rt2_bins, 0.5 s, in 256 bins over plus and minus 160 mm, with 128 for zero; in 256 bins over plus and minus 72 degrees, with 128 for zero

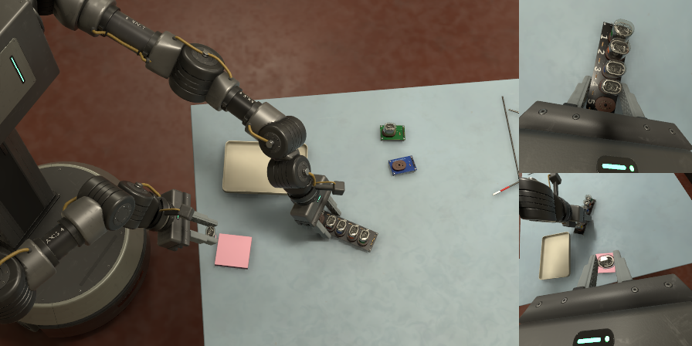R 637 18 195, 60 37 -71, 52 -85 0, 28. L 816 232 16, 52 5 -85, 10 -99 0, 51. Camera 1062 -454 1783, -23 36 -90, 86 51 -1

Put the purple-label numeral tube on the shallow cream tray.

0 126 140 123 127 129 132 255 128 128 135 128 128 128 93
